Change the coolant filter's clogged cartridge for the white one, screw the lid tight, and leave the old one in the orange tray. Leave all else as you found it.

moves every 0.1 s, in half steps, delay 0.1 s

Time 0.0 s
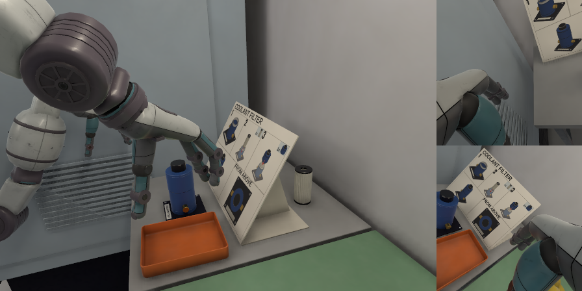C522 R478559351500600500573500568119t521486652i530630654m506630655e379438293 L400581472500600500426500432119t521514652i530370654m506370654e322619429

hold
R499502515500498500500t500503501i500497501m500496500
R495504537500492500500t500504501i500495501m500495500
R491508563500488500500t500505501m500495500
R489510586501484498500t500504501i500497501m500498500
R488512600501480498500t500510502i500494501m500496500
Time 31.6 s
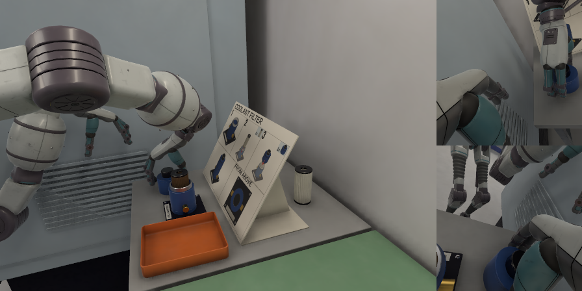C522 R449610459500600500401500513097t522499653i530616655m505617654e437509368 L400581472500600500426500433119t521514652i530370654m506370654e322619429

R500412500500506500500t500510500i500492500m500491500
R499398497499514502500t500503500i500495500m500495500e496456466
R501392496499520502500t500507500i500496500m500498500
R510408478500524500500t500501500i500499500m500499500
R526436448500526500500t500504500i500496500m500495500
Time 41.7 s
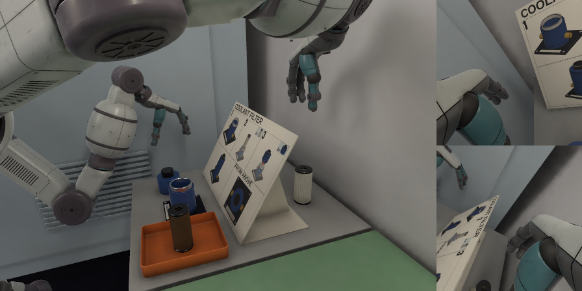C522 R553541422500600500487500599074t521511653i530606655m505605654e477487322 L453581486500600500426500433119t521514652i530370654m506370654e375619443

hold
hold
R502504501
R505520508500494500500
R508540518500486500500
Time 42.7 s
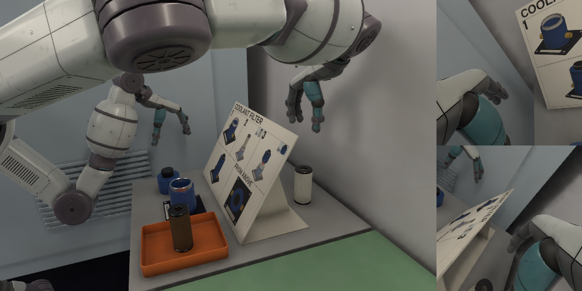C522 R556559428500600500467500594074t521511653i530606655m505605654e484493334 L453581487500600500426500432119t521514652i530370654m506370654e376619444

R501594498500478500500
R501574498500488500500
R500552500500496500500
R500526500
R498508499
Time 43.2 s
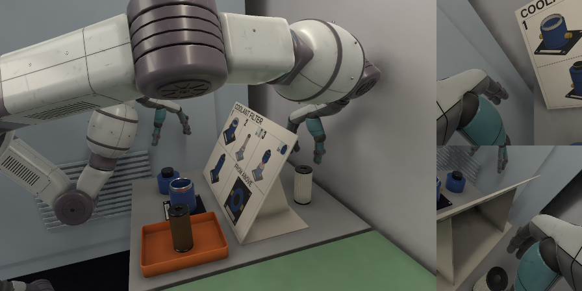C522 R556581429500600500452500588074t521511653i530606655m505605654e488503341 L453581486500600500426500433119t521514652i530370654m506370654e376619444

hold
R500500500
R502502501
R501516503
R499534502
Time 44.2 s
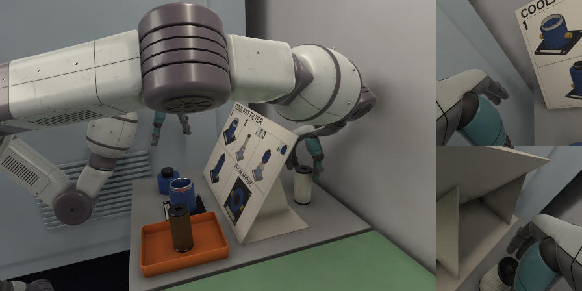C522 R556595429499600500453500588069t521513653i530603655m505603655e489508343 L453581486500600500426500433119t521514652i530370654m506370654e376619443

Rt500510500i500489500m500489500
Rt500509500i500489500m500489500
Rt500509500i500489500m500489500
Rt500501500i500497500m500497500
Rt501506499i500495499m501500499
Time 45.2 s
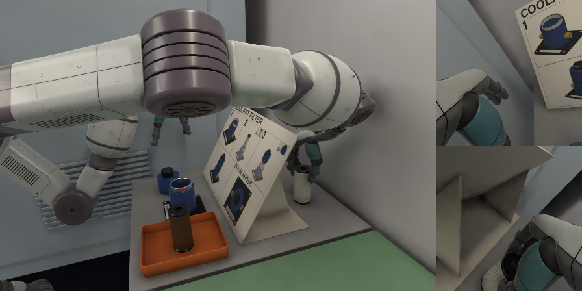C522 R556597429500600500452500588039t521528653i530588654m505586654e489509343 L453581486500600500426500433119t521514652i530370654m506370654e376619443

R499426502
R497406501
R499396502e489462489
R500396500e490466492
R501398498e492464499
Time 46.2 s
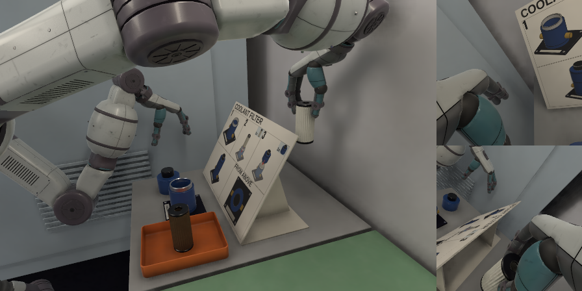C522 R556546429500600500452500588038t521528653i531588655m505585654e485491341 L453581487500600500426500432119t521514652i530370654m506370654e376619443

R472406494
R461414490t504523494
R461434490
R469454491e488490474
R485480494e497500486
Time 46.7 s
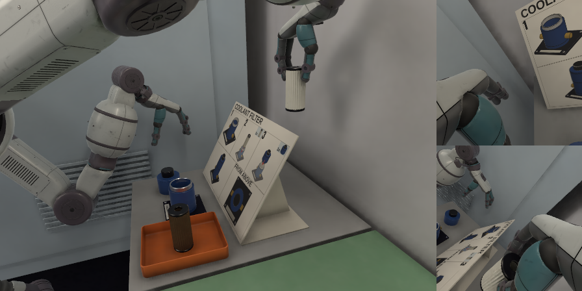C522 R548523427501600500452501588038t522528653i531588655m505585654e480481336 L453580486500600500426500433119t521514652i530370654m506370654e376619443

R498496499
hold
hold
B499500500
B493503500
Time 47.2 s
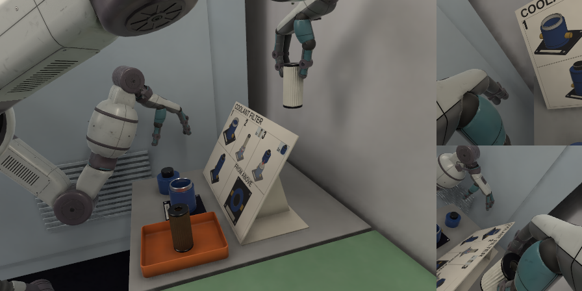C522 R547522426500600500452500588038t522528653i531588655m505585654e480481334 L453581487500600500426500433119t521514652i530370654m506370654e375619443

B483509500
B470516500
B459521500
B451525500
B447528499
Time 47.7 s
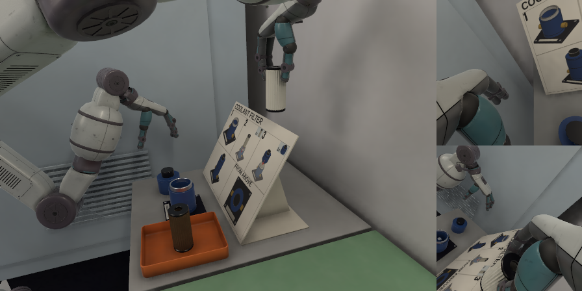C522 R532522422500600499452500588038t522528653i531588655m505585654e467481331 L438581482500600500426500432119t521514652i530370654m506370654e363619440

B446528499
R502502501 B448527500
B453524500
B461521500
B471515500
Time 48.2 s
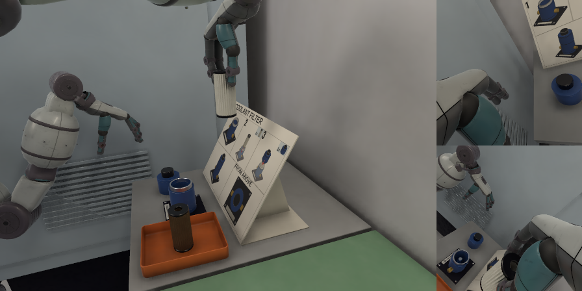C522 R500521413500600500453500588038t522528653i531588655m505585654e436481322 L407580474500600500426500433119t521514652i530370654m506370654e332619431

B482509500
Rt501523495
hold
hold
hold
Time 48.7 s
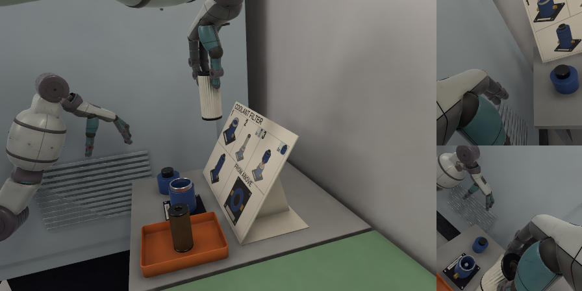C522 R494522411500600500453500588038t521528653i531588655m505585654e427481319 L401581472500600500426500433119t521514652i530370654m506370654e323619429

hold
hold
hold
hold
hold
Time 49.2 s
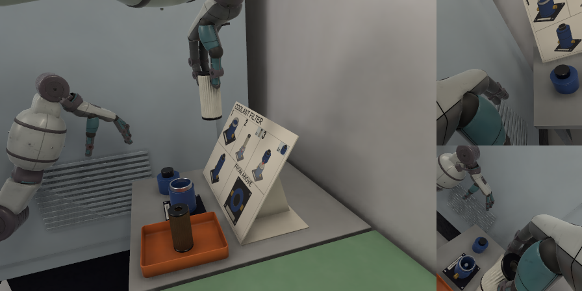C522 R494522411500600500453500588038t521528653i531588655m505585654e427481319 L400581472500600500426500433119t521514652i530370654m506370654e323619429

hold
R485516507500496500500
R468538516500490500500
R454562525500484500500
R445576533502480501500
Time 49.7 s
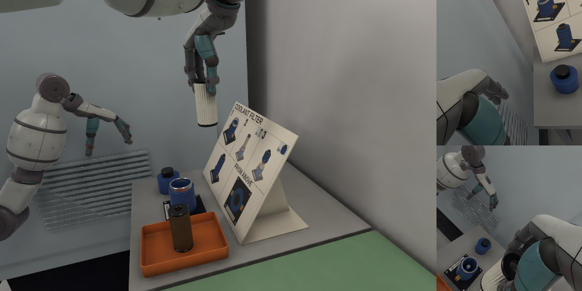C522 R489528414500600499448501586038t521528653i531588655m505585654e427482318 L400581472500600500426500433119t521514652i530370654m506370654e323619429

R439582537502480501500t503523495i498483496m501494499
R437580536500480500500e507526494
R435580535500480500500e510526502
R440584535502478501500e510522508
R448590530502478501500e512524513
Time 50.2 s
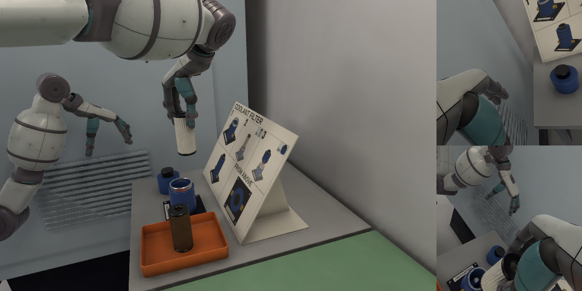C522 R473550423501600499433501574038t522528653i530588655m506585655e429488317 L401581472500600500426500433119t521514652i530370654m506370654e323619429

R459590523501480503500e514528518
R475576514501484503500e511526515
R489556507500490500500e510518514
R496530500500494500500
R498508499
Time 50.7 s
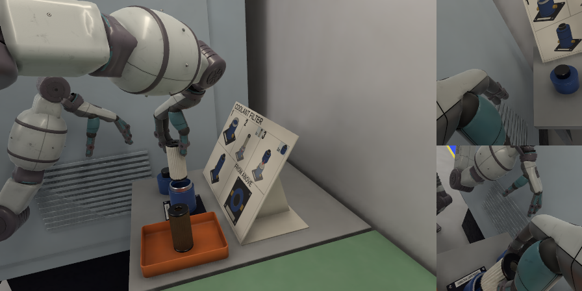C522 R465570428500600500423500563038t522528653i530588655m506585655e432494321 L401581472500600500426500433119t521514652i530370654m506370654e323619429

hold
hold
R503514497
R506530496
R506540496
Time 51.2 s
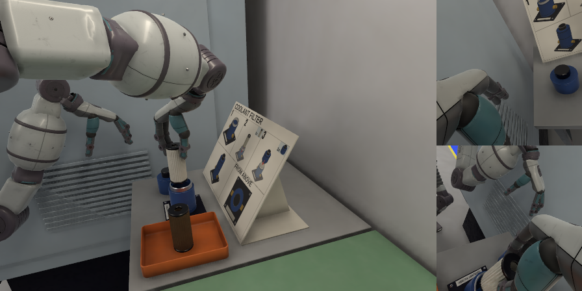C522 R465572427500600500422500563038t522528653i530588655m506585655e432494322 L400581472500600500426500433119t521514652i530370654m506370654e323619429

R503540499
R500542500
R499542502
R500548500e506522502
R500554500t502517496i500487497m500495498e506526502
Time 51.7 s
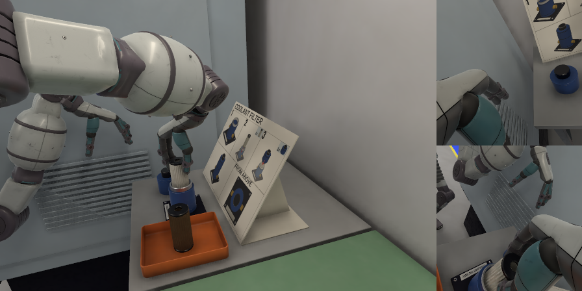C522 R466584427500600500422500563038t522528653i530588655m506585655e433498323 L401581472500600500426500433119t521514652i530370654m506370654e323619429

R500546500t501506499i500496499m500498499
R500530500t500499500i500501500m500501500
R500510500
Ri500501500m500502500
Rt499500500
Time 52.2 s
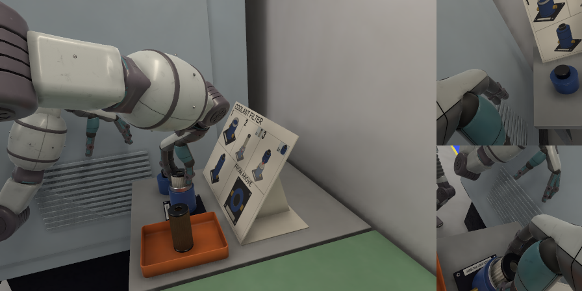C522 R466592427500600500422500563042t522525653i530590655m505586654e434502324 L400580472500600500426500433119t521514652i530370654m506370654e323619429

Rt500498500i500503500m500504501
Rt500494500i500507500m500511501
Rt500491500i500509500m501515501
R500498500t500499500i500501500m501510501
R500484500t500499500i500501500m500504500
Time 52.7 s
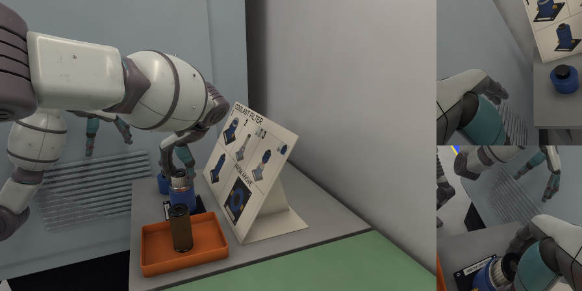C522 R466592427500600500422500563059t522519653i530598655m506598655e434502324 L401581472500600500426500433119t521514652i530370654m506370654e323619429

R499464502t500497500i500503500m500502500
R499446502500496500500t500492500i500508500m500505500
R492440514500486500500t500490500i500510500m500508500
R478450541500476500500t500489500i500511500m500510500e505480543
R466468568498470499500t500489500i500511500m500510500e511484573
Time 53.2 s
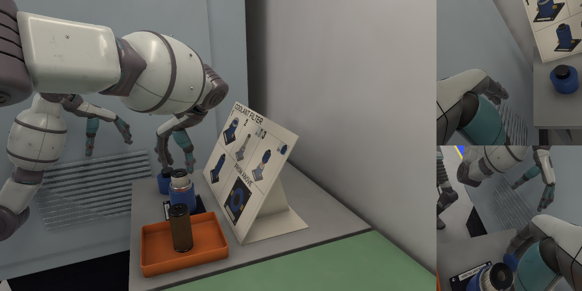C522 R464581429500600501418500557074t521511653i530606655m506605655e434498325 L401580472500600500426500433119t521514652i530370654m506370654e323619429

R459488585498470499500t500489500i500511500m500510500e512488588
R455498590500470500500t500491500i500508500m500509500e511492596
R454502587500468500500e508496599
R457512580500468500500e505504596
R466538566500470500500e504518587
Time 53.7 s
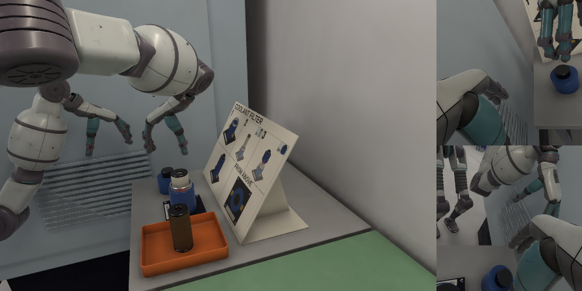C522 R453578451500600500405500531102t521497653i530619655m506619655e436495348 L401581472500600500426500433119t521514652i530370654m506370654e323619429

R477554545500474500500e504526570
R490552520500480500500e503524544
R499536504500488500500e501516520
R501516498e500508504
hold
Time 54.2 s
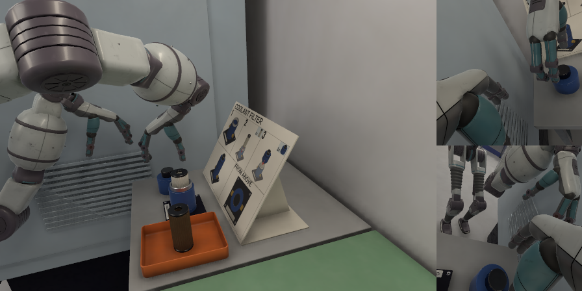C522 R449590459500600500401500512102t521497653i530619655m506619655e437500364 L401581472500600500426500433119t521514652i530370654m506370654e323619429

hold
hold
R502524501
R503550499
R503576497
